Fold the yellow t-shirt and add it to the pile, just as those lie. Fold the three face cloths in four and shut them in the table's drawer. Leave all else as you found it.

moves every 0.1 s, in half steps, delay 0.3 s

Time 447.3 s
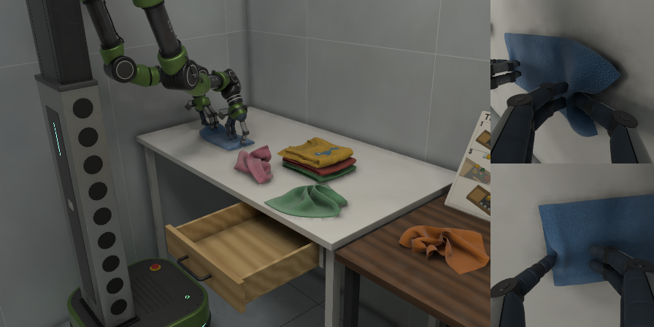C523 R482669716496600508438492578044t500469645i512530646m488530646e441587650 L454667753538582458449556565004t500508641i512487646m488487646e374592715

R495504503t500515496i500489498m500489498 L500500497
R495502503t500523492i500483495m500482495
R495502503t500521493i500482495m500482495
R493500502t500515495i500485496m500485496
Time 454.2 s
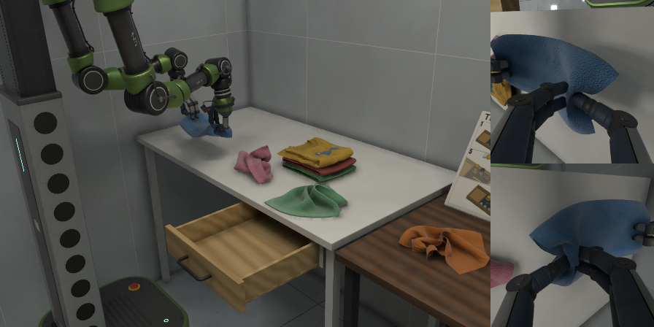C523 R464644682474585546447448567002t500492641i512511645m488512645e422592600 L437644716539585464447553566004t500508641i512487646m488487646e355593678

B455477501
B462480501
B470485500
B480490500
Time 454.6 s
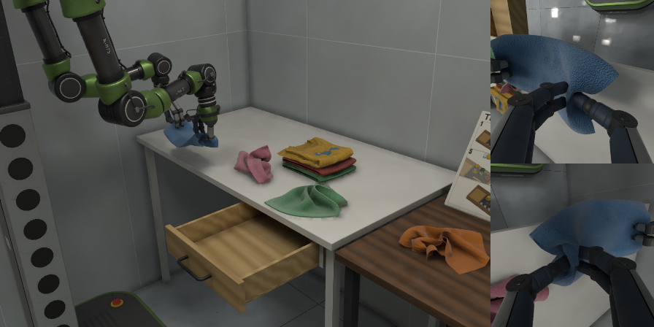C523 R453644658474585546447448567002t500492641i512511645m488512645e411592575 L426644691539585464447553567004t500508641i512487646m488487646e344593654

B490495500
B497496500
B498491500
B496481500
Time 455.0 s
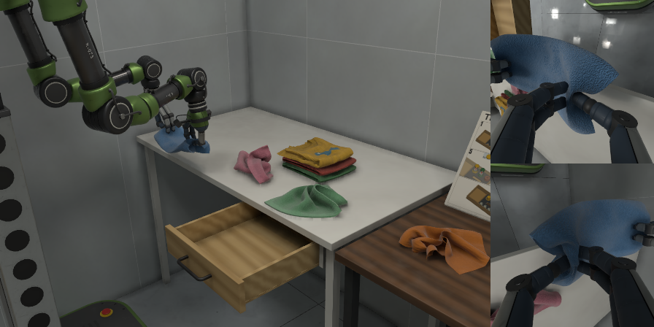C523 R447644646474585546447447566002t500492641i512511645m488512645e405592562 L420644679539585464447552567004t500508641i512487646m488487646e337593640

B492471500
B489462500
B486455500
B485448500
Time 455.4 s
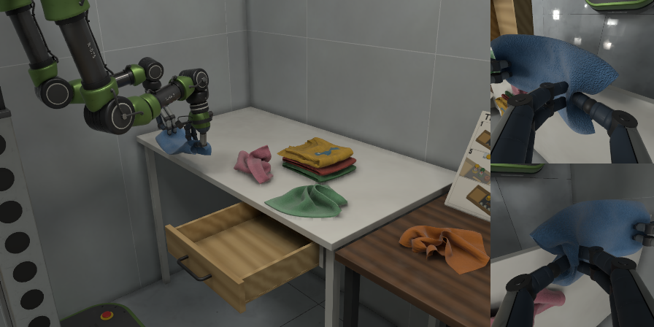C523 R450645643474585545447448567002t500492641i512511645m488512645e406592557 L423645676539584463447553566004t500508641i512487646m488487646e339593635

B484443501
B483440501
B483438500
B482436500
